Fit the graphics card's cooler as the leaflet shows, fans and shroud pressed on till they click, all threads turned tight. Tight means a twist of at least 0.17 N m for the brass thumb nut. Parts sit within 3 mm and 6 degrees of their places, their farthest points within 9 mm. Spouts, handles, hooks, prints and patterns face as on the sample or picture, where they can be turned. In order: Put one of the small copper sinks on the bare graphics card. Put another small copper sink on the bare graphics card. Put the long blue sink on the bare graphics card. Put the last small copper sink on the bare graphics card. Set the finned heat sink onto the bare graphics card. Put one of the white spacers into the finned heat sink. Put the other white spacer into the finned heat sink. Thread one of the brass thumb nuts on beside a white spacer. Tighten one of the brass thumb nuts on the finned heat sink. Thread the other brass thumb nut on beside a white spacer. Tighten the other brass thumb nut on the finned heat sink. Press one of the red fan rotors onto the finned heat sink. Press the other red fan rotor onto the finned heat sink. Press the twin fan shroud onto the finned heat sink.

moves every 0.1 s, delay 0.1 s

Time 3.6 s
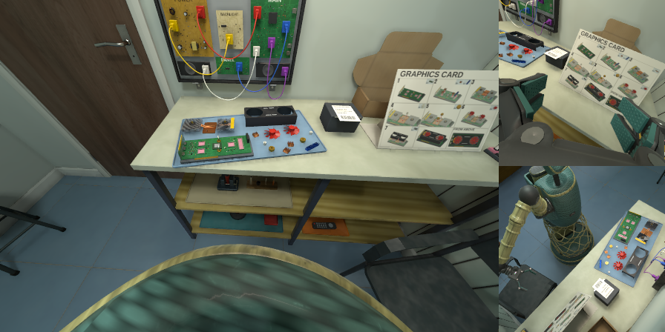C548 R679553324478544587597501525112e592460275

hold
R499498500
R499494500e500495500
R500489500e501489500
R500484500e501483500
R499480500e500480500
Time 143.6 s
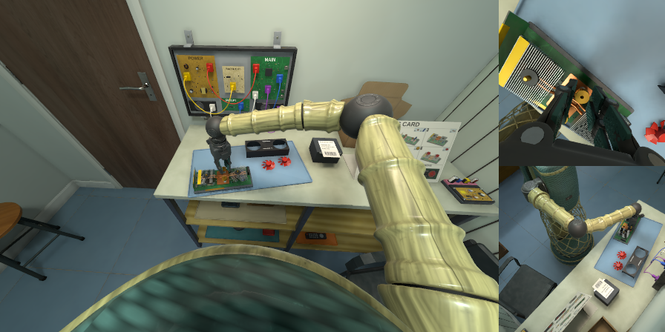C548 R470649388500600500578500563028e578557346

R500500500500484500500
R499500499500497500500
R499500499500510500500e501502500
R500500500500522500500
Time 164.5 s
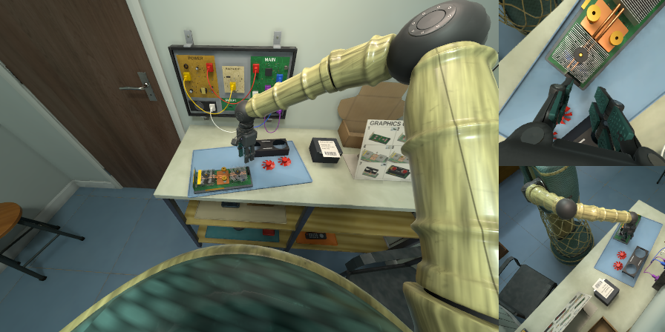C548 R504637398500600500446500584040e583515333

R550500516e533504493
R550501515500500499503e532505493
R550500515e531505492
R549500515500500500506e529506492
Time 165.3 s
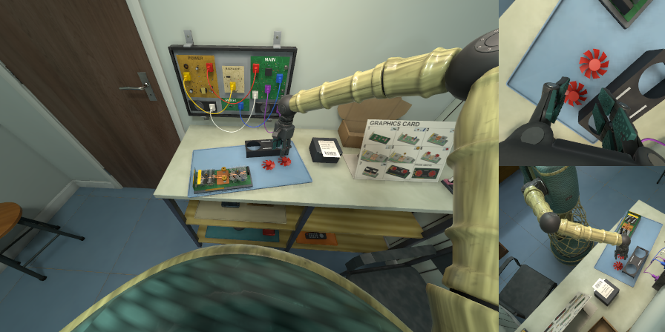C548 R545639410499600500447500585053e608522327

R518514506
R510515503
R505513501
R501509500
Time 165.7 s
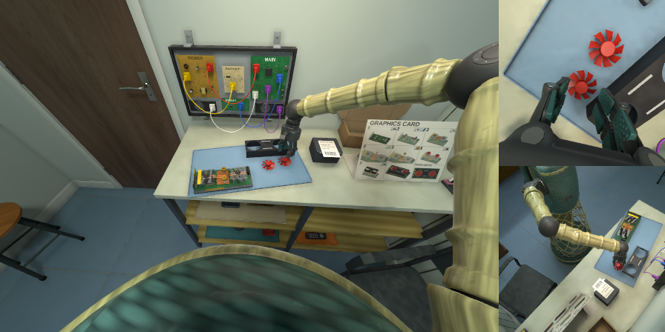C548 R552645412500600500447500585053e611525327

R499506500
R499503500
hold
hold
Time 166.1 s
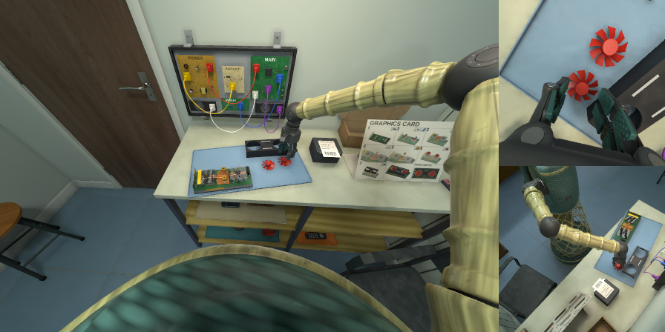C548 R551647412500600500447500585053e610526328

R500500500
hold
R499500500500500500488
hold
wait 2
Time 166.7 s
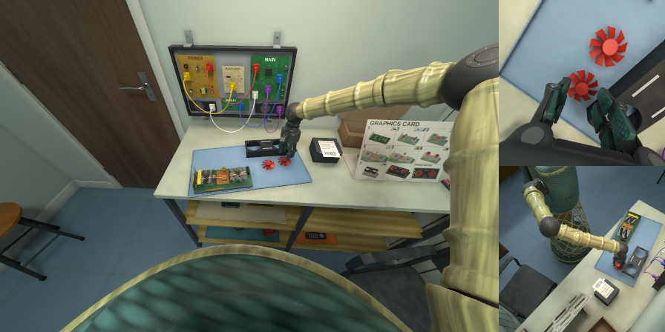C548 R551647412500600500447500585041e610526328

R500501500
R501506500
R501511500
R500513500e501510504
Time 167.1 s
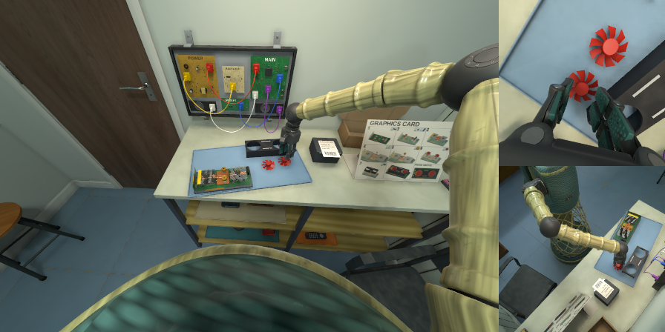C548 R552649412500600500447500585041e610527329

R500512500
R500512500
R499512500
R499511500
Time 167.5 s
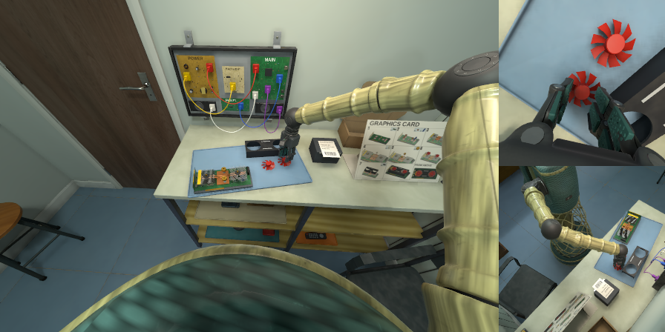C548 R552655412500600500447500585041e609531330

R500510500
hold
R500501499
R500499500500500500479
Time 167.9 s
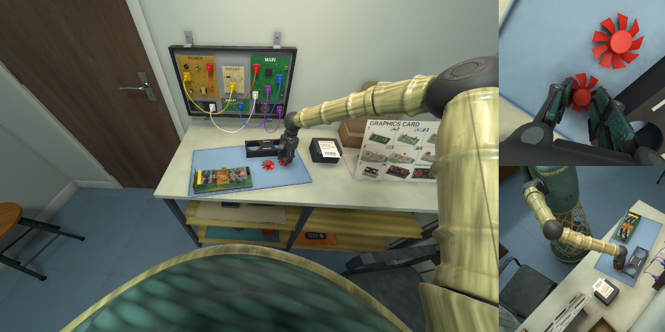C548 R552658412500600500447500585041e609532331

hold
hold
hold
hold
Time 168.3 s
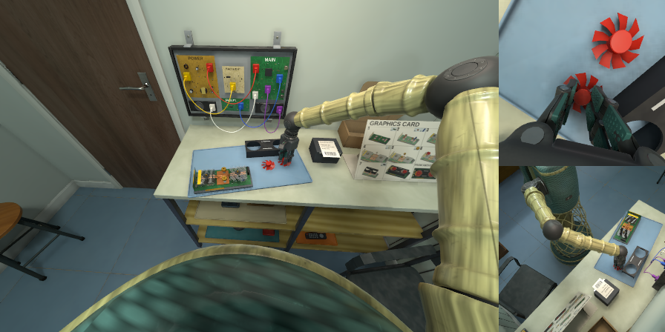C548 R552658412500600500447500585026e609533331

R500500500500500500492
hold
hold
R499490500
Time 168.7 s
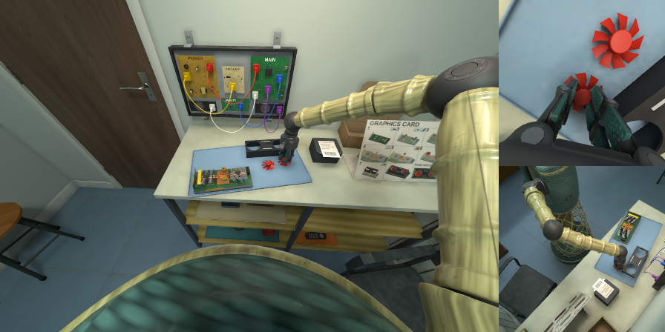C548 R552658412500600500447500585026e609533331

R499479499e504489494
R497467498e505483491
R494460497e502478490
R485457493e496474490
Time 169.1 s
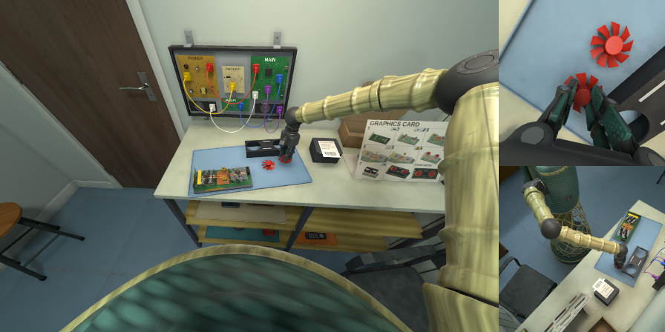C548 R551648412500600500447500585026e610525327

R474462488e491475492
R464473483e485479497
R458484481e480483501
R455493479e476487504
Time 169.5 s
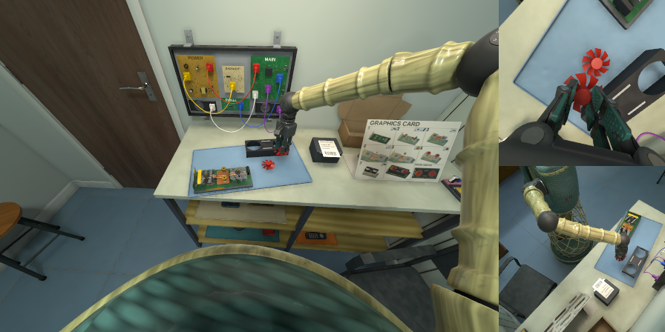C548 R538633406500600500447500585026e604515326

R454498479e475490505
R454500478e474492506
R454500478e472491505
R454499479e471492505
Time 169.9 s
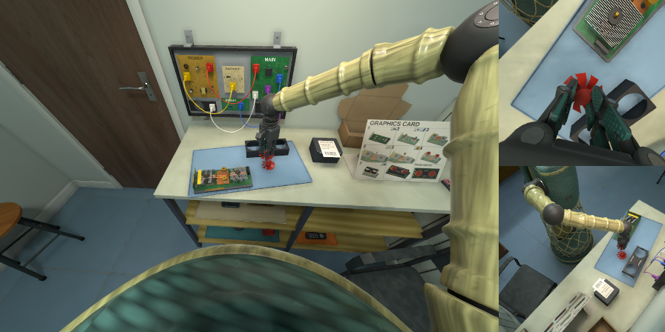C548 R518632397500600500447500585026e592511328

R455500479e471494505
R457501479e471495505
R459503480e471497505
R465507484e474500505
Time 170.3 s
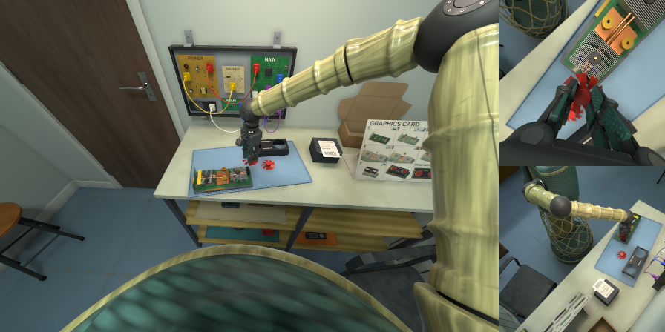C548 R499633388500600500447500585026e579508330

R473510487e479503505
R482512492e485505505
R490513495e490506505
R496512497e495506504
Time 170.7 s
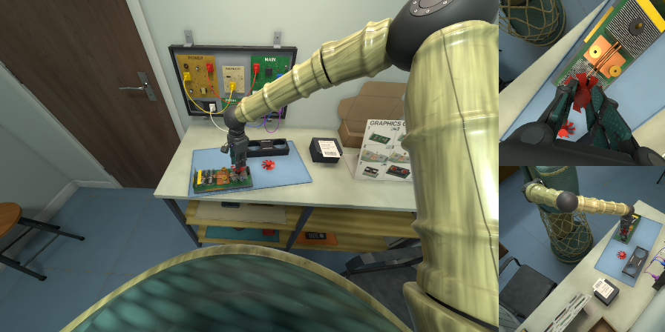C548 R488637383500600500447500585026e571510332

R499509499e498505503
R500506500e499504502
Re499502501
R500501500
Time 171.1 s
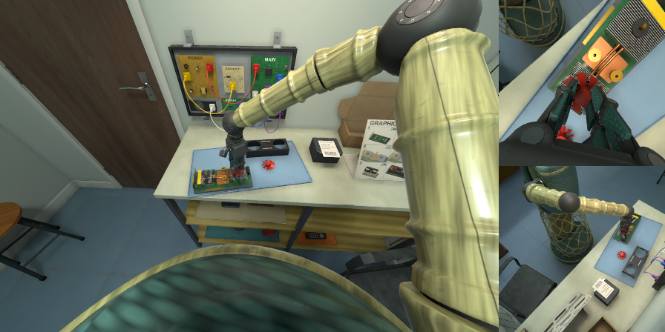C548 R488641382500600500447500585026e571511333

hold
hold
R501503501
R501506502
R501506502
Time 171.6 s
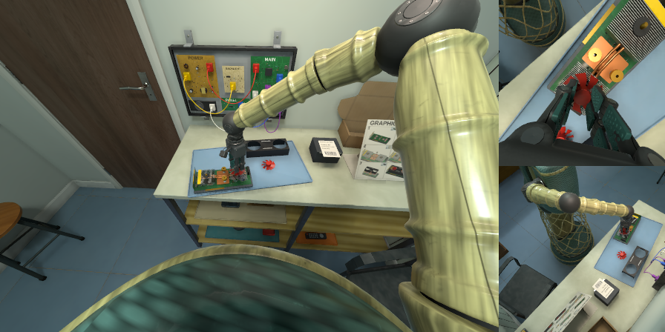C548 R488642383500600500447500585026e570512334

R500505501
R500505500
R500505500
R500504500
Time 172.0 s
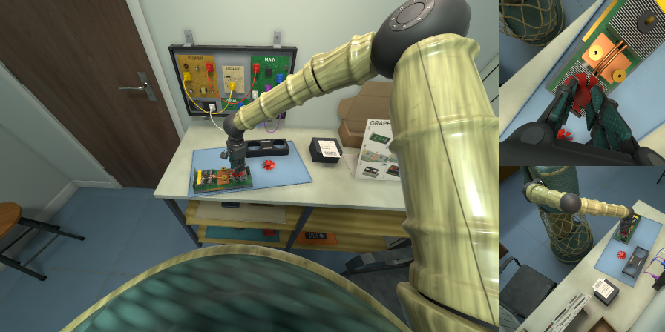C548 R488644383500600500447500585026e570513334

R500503500
hold
hold
R500506500e500504502
R500509500e499506503
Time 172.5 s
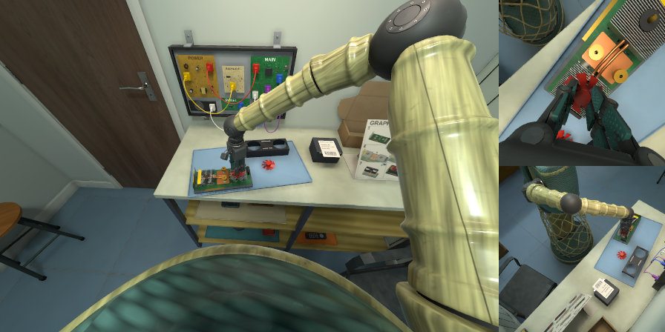C548 R488645383500600500447500585026e570514335

R500510500e498505503
Re498504502
hold
hold
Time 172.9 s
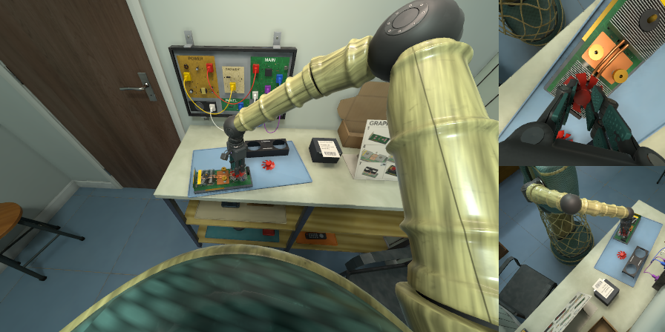C548 R488645384500600500447500585026e570514335

R500513500
R500516500
R500518500
R500521500
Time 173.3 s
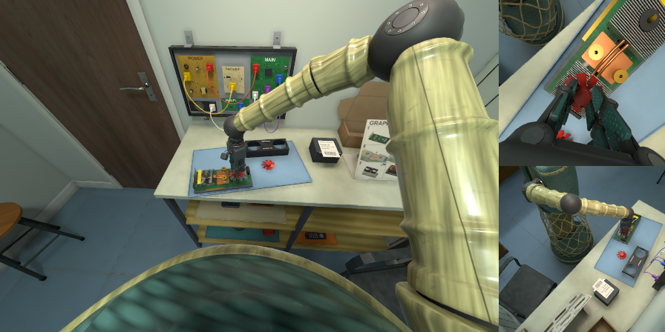C548 R488645384499600500447500585026e569514336

hold
hold
hold
R501515500
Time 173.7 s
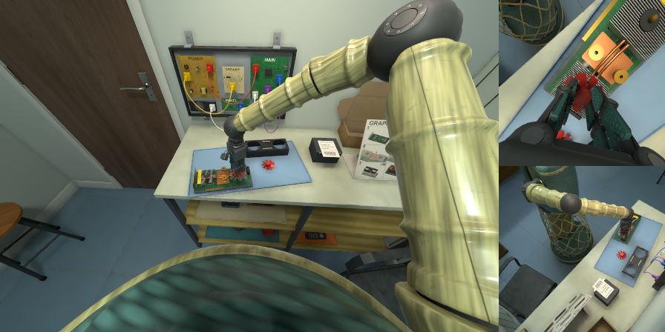C548 R488646384499600500447500585026e569515336

R501509500e499503502
R500505500e500501501
R500501500
R500499500
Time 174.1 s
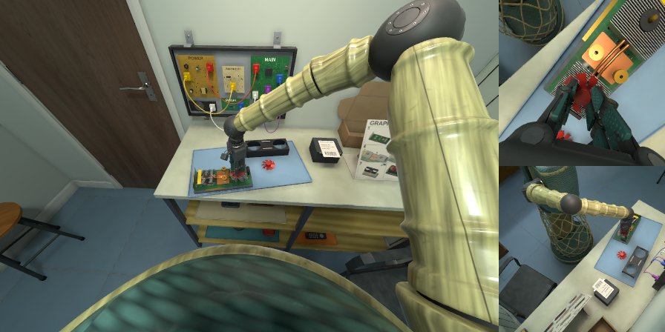C548 R488645383499600500447500585026e570514335

R500498500
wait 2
R500500500
R500502500
R500503500
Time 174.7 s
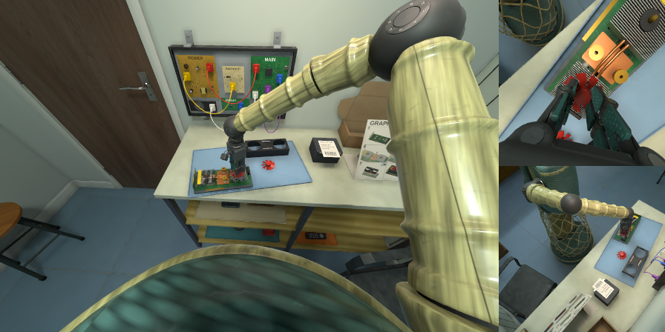C548 R488646383500600500447500585026e570514335

R500503500500500500507
hold
R500503500500500499510
hold
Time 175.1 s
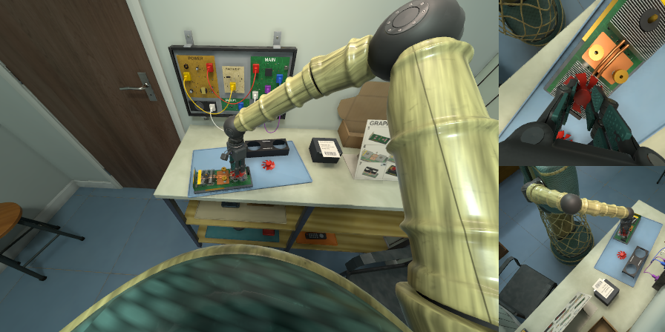C548 R488646383500600500447500585030e569514335

R500502500
hold
hold
R500502500500500500491
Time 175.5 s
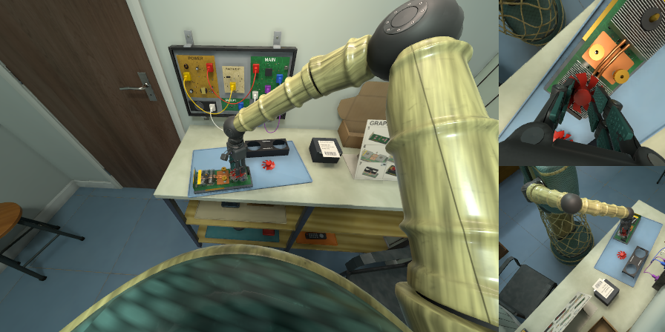C548 R488646383500600500447500585036e569514335

hold
hold
R500502500500500500509
hold
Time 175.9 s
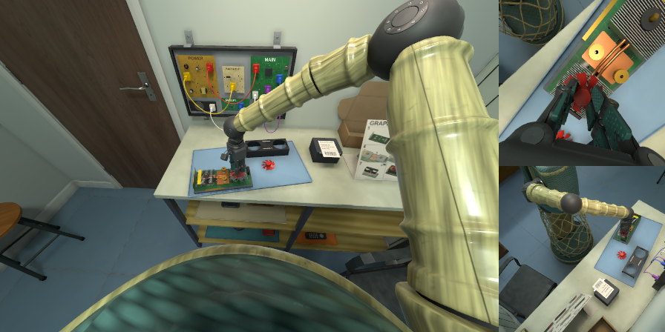C548 R488646383500600500447500585028e569514335

hold
hold
hold
hold
R501493500e506499499
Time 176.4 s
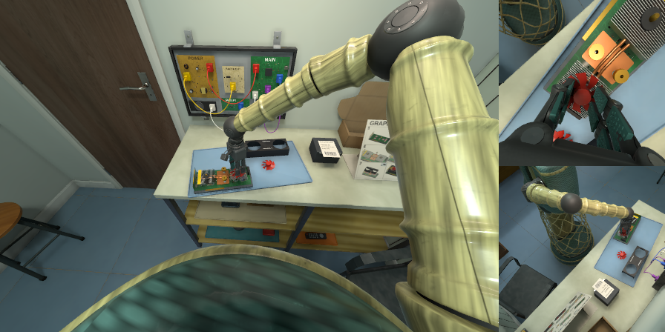C548 R488646383500600500447500585037e569514335

R505484502500500500503
R517480509500499500500
R529482516500497500505
R537490522500496500500e533505496
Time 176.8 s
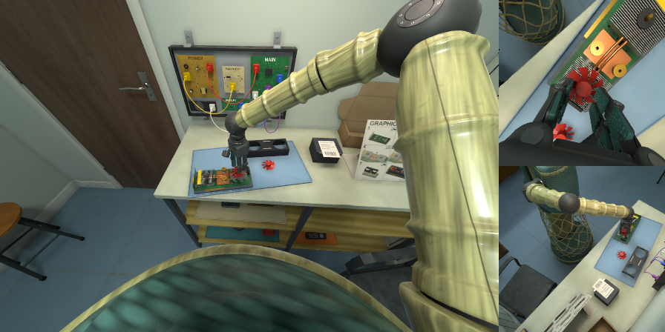C548 R493639386500600501446500584043e576511332

R542497524499496500504
R544500525499496500500
R543500524500496500505e530510497
R540503522501496500500e528513498
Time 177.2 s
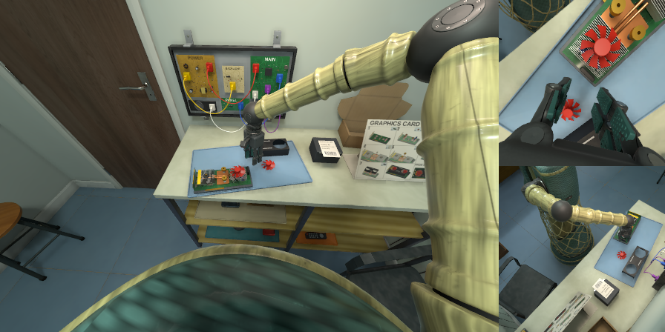C548 R511637396500600500441500580051e591515331

R537506521500496500500e523513499
R530512517500497500500e515513501
R520517512e509513503
R510518506e503512504
